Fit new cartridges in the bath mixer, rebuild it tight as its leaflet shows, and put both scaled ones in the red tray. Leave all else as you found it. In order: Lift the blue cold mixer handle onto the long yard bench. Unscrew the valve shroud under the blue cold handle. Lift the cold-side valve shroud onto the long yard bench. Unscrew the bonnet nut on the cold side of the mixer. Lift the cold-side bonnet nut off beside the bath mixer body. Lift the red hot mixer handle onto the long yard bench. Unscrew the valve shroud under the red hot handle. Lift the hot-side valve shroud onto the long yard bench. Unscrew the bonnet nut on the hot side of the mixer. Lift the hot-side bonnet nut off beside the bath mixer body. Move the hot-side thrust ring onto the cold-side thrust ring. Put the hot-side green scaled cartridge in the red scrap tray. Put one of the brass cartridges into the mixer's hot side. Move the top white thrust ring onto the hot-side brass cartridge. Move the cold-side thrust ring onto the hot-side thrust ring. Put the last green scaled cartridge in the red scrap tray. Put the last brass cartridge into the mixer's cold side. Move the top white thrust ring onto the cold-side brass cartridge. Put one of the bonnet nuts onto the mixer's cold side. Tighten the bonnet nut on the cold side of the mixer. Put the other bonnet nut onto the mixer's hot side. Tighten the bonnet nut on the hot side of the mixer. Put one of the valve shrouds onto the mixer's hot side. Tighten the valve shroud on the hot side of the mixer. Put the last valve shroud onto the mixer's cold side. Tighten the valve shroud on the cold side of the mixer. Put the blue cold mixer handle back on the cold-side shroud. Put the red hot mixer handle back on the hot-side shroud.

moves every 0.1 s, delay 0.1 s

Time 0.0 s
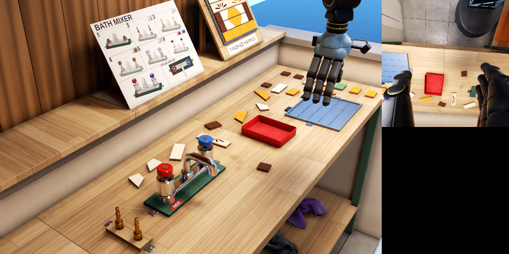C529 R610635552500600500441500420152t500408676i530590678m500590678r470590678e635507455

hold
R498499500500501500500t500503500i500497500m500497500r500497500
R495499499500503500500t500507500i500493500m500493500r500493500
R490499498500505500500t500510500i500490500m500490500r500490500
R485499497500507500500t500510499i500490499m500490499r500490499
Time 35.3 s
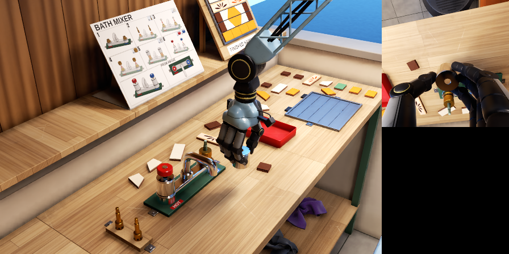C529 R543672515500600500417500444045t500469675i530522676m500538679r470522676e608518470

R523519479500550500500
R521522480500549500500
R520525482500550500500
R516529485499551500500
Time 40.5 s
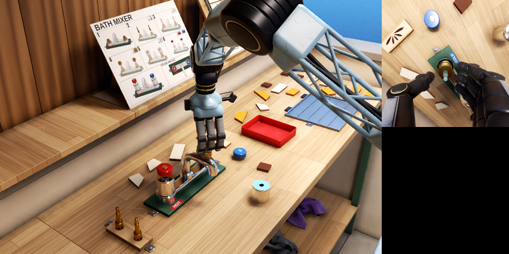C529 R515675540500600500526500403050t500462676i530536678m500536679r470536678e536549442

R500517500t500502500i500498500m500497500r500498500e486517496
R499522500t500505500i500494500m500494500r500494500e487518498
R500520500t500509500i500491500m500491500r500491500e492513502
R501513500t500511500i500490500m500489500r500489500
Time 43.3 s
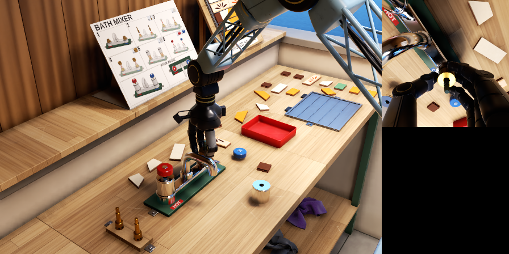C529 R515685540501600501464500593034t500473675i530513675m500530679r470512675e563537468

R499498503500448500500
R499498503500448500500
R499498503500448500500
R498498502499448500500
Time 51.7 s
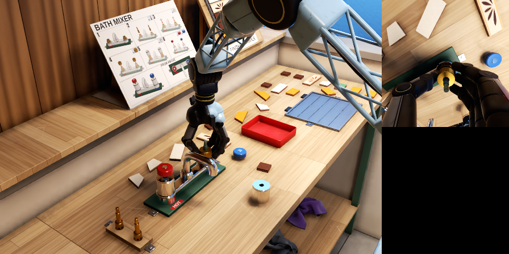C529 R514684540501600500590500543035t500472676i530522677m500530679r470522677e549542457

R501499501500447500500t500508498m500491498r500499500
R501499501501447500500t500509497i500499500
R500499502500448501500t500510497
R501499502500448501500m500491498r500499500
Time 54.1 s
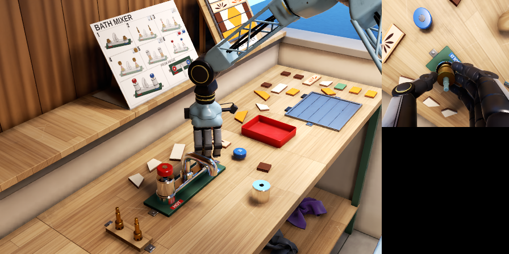C529 R515684540500600500521500402035t500471676i530522677m500530679r470522677e595544496

R501499500500451500500t500505498m500494498
R501499500500452500500t500501500m500499500
R501499500500453500500t500499500m500501500
R501499500500464500500i500501500r500501500
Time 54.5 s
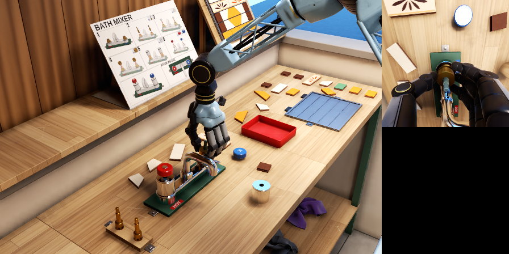C529 R515683541500600500584500446037t500470676i530522677m500531679r470522677e604549503

R500500499500483500500t500499500i500502500m500501500r500502500
R500500499500496500500r500502500
Rt500497500i500504500m500504500r500504500
Rt500493500i500509501m500506500r500510501
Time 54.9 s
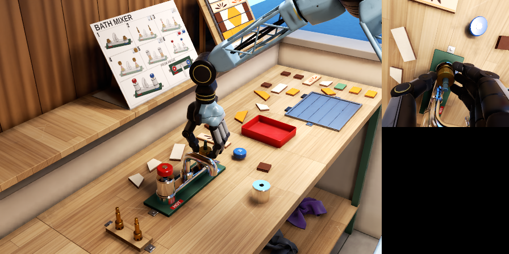C529 R515683541500600500591500459040t500468676i530524677m500532679r470523677e605551504

Rt500492499i500510501m500505499r500511501
Rt500495499i500508501m500502499
Rt500499499m500500499
R500500500500512500500i500503500m500499500
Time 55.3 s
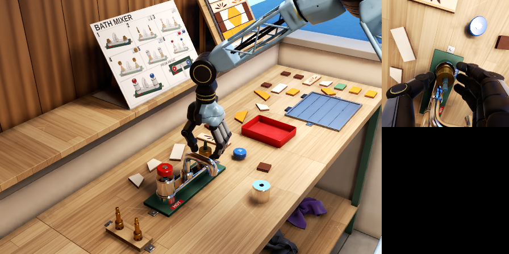C529 R515683540500600500591500459051t500461676i530533678m500536678r470534678e605551504

R500500500500531500500t500501500
R499500499500543500500i500501500e489490489
R500500499500548500500r500501500
R500500500500549501500
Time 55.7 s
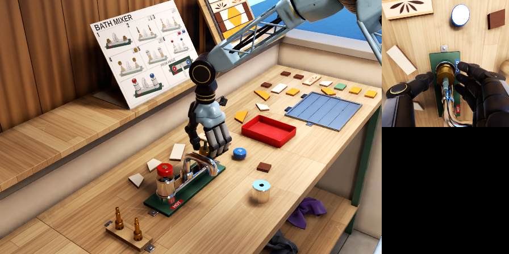C529 R515684540500600500564500423050t500462676i530535678m500536678r470535678e602548502

R500499500500549500500
R500499500500549500500
R500499500500549500500
R500500500500550500500
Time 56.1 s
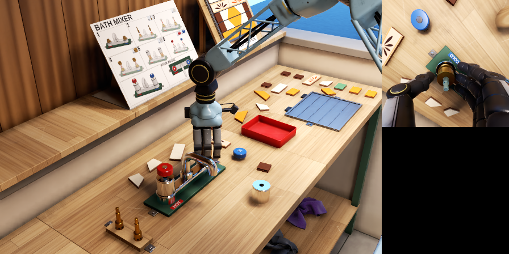C529 R515683541500600500498500400050t500462676i530535678m500536678r470535678e595543496

R500500500500551500500
R500500500500551500500
R500500500500551500500
R500499500500551500500
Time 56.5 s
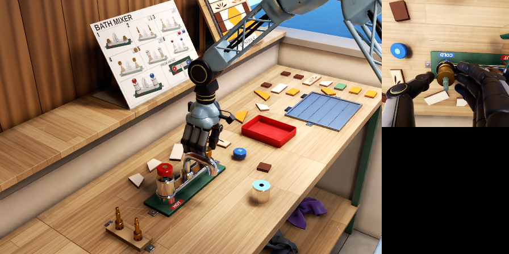C529 R515684540500600500424500434050t500462676i530535678m500536678r470535678e586539487

R500500500500551500500
R500500500500551500500
R500500500500551500500
R500499500500551500500
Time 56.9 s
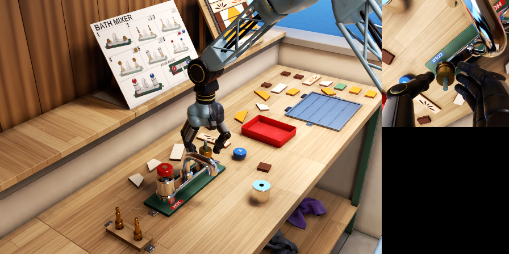C529 R515684541500600500400500494050t500462676i530535678m500536678r470535678e580538482

R500500499500551500500
R500500499500551500500
R500500500500551500500
R500500500500551500500
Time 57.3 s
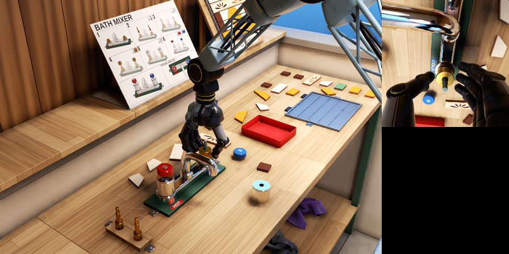C529 R515684540500600500423500563050t500462676i530535678m500536678r470535678e572537476

R501500500500551500500
R501500500500551500500
R500500500500551500500
R500500500500551500500
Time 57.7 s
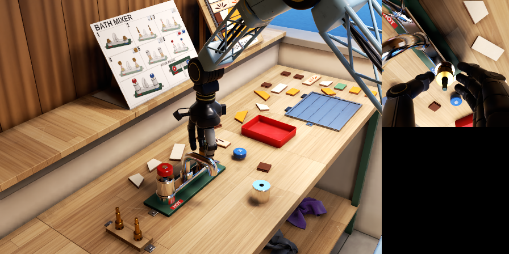C529 R515683541500600500486500599050t500462676i530535678m500536678r470535678e565537469

R499500500500551500500
R500500500500551500500
R500500500500551500500
R501501499500551500500
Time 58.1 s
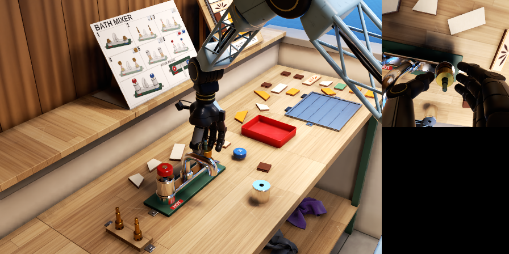C529 R515683541500600500557500582050t500462676i530535678m500536678r470535678e557539463

R500500499500551500500
R500500500500550500500
R500500501500549500500
R500501500500549499500
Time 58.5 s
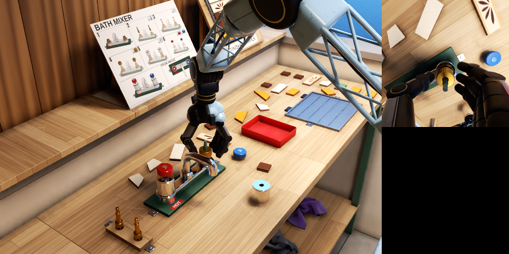C529 R515683540499600500597501523050t500462676i530535678m500536678r470535678e550542457

R500500500500549499500
R500500500500549500500
R500500500500549500500
R500500500500549500500t500501500i500499500m500498500r500499500
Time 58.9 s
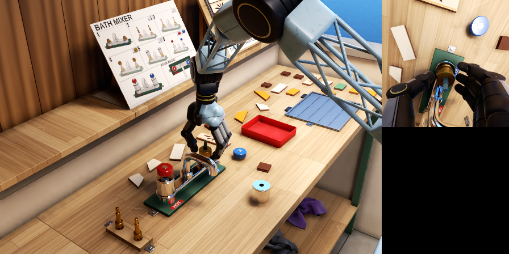C529 R515683541500600500588500453050t500462676i530535678m500536678r470535678e542546450

R500501499500549500500t500504500i500496500m500495500r500496500
R500501500500548500500t500508500i500492500m500492500r500492500
R500500500499540500500t500510500i500490500m500495500r500490500
R500500501500522500500t500505500i500496500m500495500r500496500
